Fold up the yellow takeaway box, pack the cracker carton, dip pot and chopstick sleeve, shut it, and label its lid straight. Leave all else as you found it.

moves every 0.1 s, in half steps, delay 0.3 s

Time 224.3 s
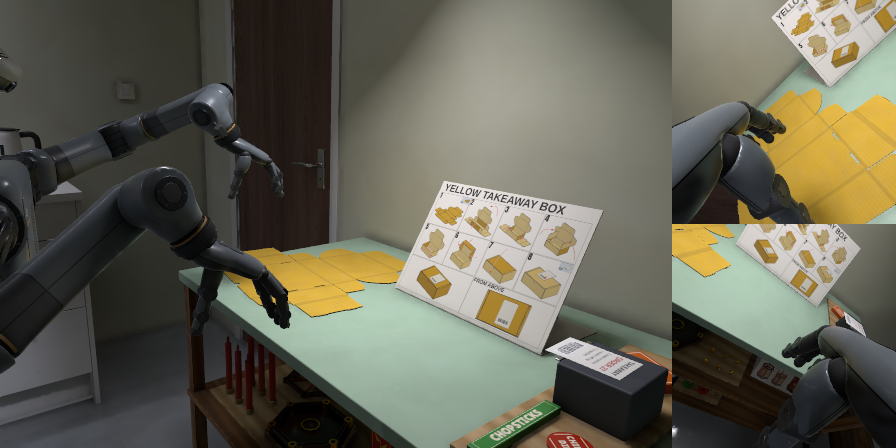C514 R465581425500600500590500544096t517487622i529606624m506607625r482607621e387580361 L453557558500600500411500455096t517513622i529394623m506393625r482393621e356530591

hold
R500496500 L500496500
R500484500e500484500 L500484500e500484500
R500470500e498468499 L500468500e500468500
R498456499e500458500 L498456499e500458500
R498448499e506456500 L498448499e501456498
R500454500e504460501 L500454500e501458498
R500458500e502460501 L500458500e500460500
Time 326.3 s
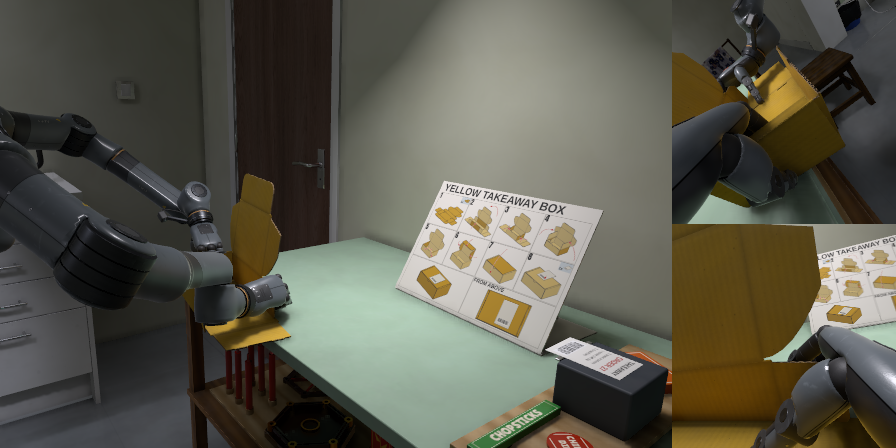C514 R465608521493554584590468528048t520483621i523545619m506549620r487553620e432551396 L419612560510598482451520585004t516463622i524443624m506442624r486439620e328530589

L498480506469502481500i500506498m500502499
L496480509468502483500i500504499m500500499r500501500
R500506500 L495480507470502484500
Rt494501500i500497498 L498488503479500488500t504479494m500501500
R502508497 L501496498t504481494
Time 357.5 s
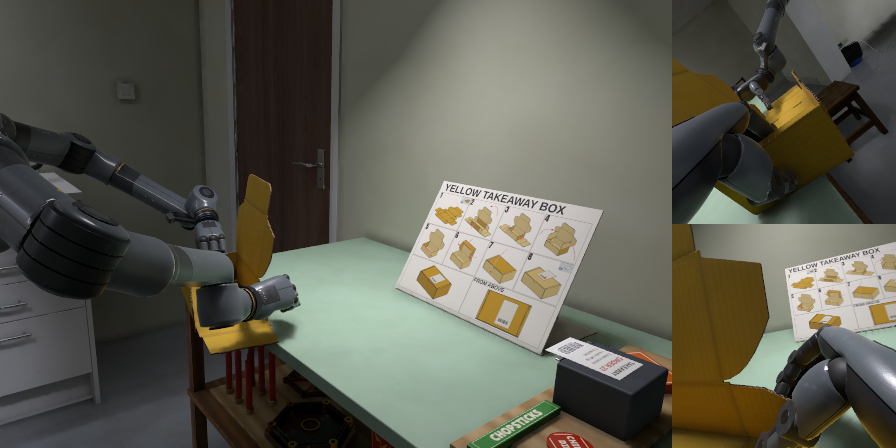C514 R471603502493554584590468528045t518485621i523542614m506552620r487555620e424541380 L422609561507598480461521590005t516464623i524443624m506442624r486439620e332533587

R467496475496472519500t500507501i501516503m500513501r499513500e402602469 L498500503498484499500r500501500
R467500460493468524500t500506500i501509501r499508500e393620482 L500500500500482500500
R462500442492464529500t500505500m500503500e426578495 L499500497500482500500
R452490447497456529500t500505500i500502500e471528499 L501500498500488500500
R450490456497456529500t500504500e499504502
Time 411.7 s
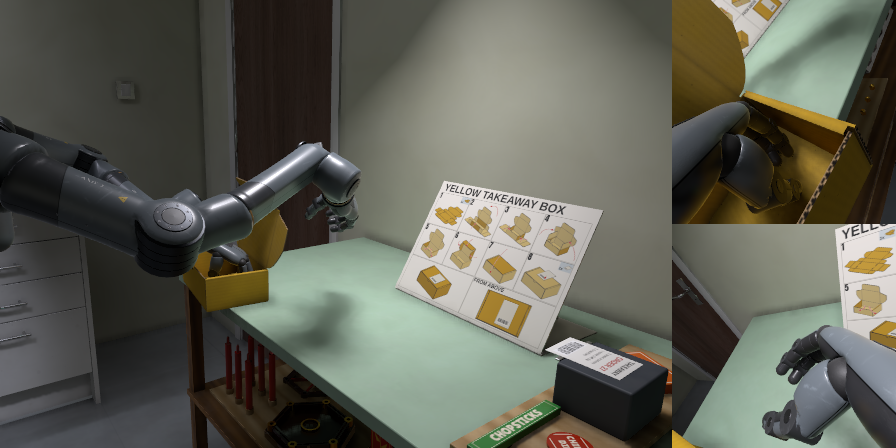C514 R493565536441554560578519559044t517516623i526577624m506577624r485577621e440552429 L440613536498600500400498498026t517474623i525432625m506432625r485431621e340546581

R504504501
Lm500494502
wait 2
R492548494498502506500 L494532501
R480592486496504509500 L494536501
R473610486
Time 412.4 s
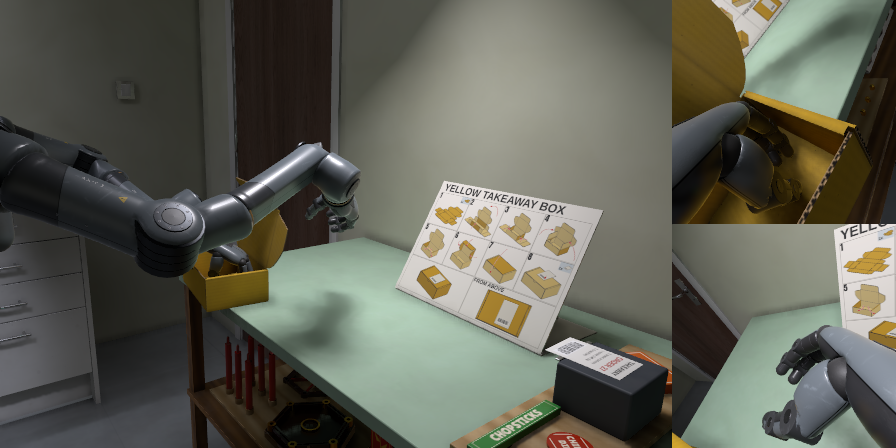C514 R493566537442554560578519559044t517516623i526577624m506577624r485577621e440552429 L440613536498600499400498498026t517474623i525432625m506432624r485431621e340546581

R471596490501500503500 Lm500493503
R455572488
R443540485 Li500496502
R437512478
R436494480 Li500495501
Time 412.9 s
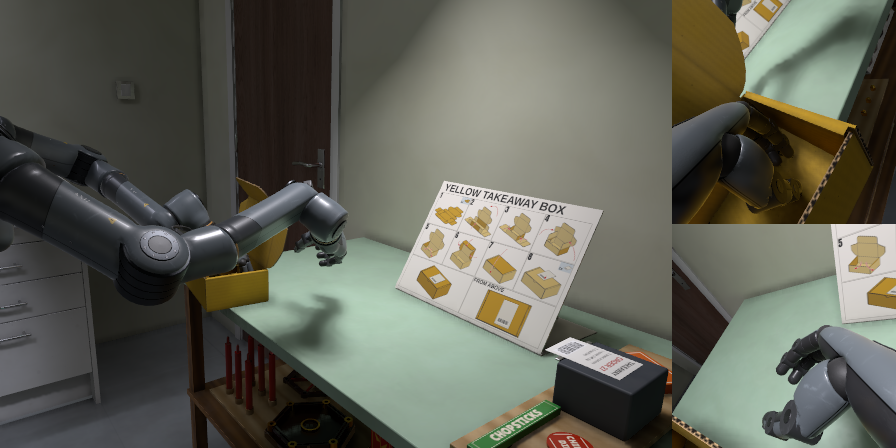C514 R485587533440553560579523558044t517516623i526577624m506577624r485577621e434563422 L440613536499600499400499498025t517474623i525433625m506433624r485431621e340546580

R439490494
R440492512
R449498538t501497501
R462504559t502494501 Li501494501m500492503
R475508568t503493502
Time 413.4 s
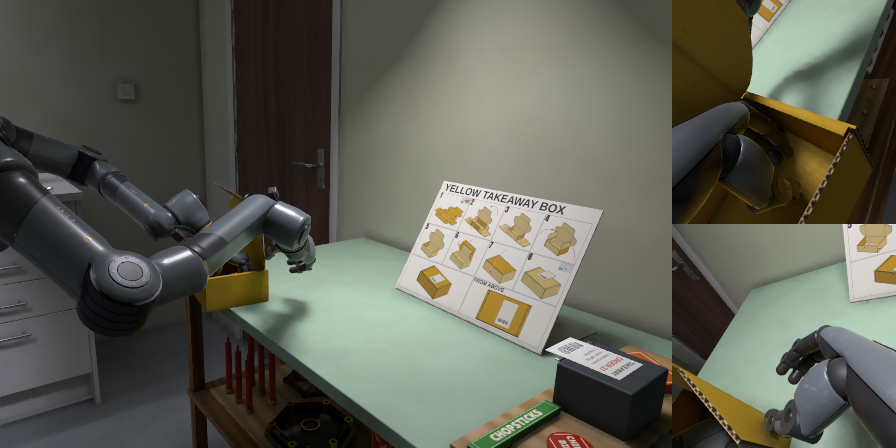C514 R467587530441554560579522557039t515521622i526577624m506577624r485577621e428567410 L441613536498600500400498498024t517474623i525434624m506433624r485431621e340546581

R477514572t505490502 Li501493502m500491503
R481514555t506491502 L493534500498500506500i501491502
R480516540501500503500t509494502 Lt501498500m500490503
Rt511497502 Li501489502
Rt512499502 Li501488502
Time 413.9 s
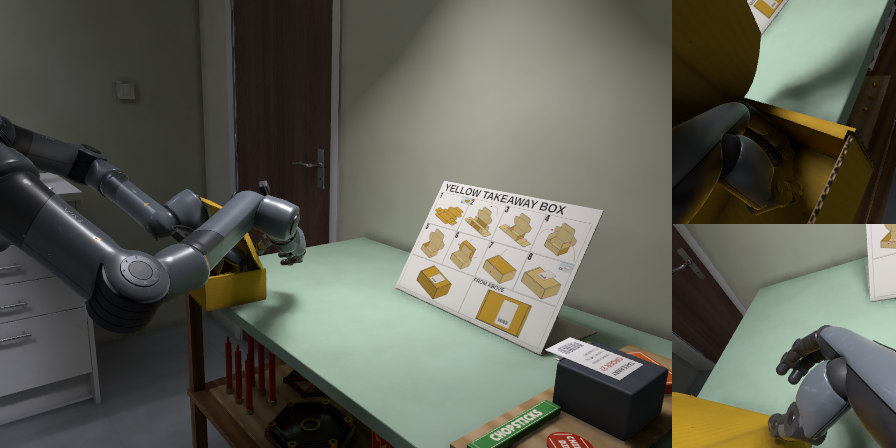C514 R465586539440554560578523558045t509515622i526577624m506577624r485577621e430567419 L440613537498600500400498496025t516476624i525436624m506434624r485431621e340546581

Rt514500502 Lt502497500i501487502m500489503
Rt515501502 Li501486503m500489504
Ri500499500m500499500r500498500 Lt502497500m500489504
Rt510505501i500496500m500496500r500495500 Lt502496500i501485503m500489504
Rt508506500 L497534491i502483502
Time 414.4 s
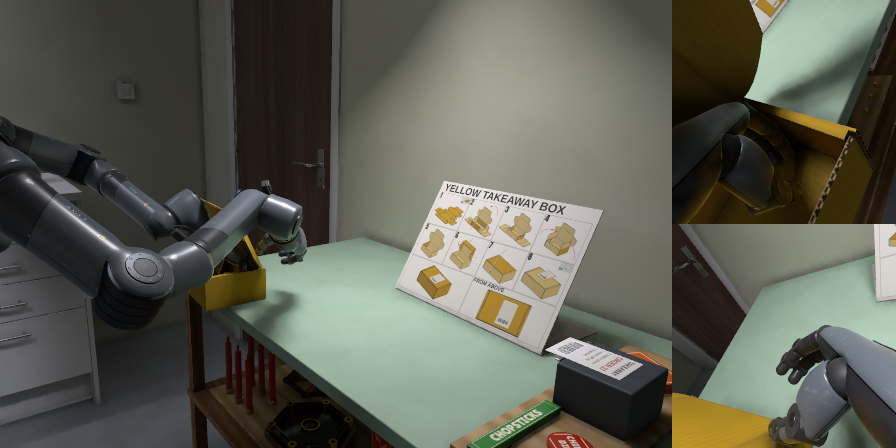C514 R465586540439553559577523559046t509514623i526577624m506577624r485577621e430567420 L440613537497600500400497496025t516476624i525436624m506433624r485431621e339546581

R478516528i500496500m500496500r500495500 Lm500488504
Rt509506501i500496500m500496500r500495500 Li502482502
R488516524500508500500t505503501i500496500m500496500r500495500 Li502482502
R502508504500508500500t501502501i500496501m500496501r500495500 L500536497500502507500
R507508497t500503500i500496500m500496500r500495500 L501536496m500491504
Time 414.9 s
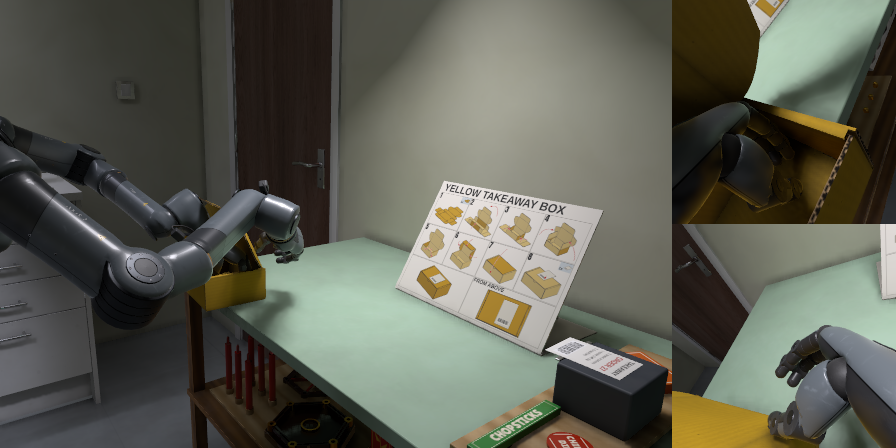C514 R461587544438553559577523560033t516522623i526572624m506571624r485570621e430568421 L439613537498600500400498496024t517473624i525433624m506431624r485431621e339546581

Rt499503500i500495500m500495500r500495500 L502536494t500501500
Rt499503500i499494500m500495500r500495500 Lm500492504
R504508505500502500500t499503500m500495500r500495500 Lt499502500
R503508507t499503501i499495500m500495500r500495500 L497536498t499502500
R503506507t499503501i499494500m500495500r500495500 L496536499m500493504
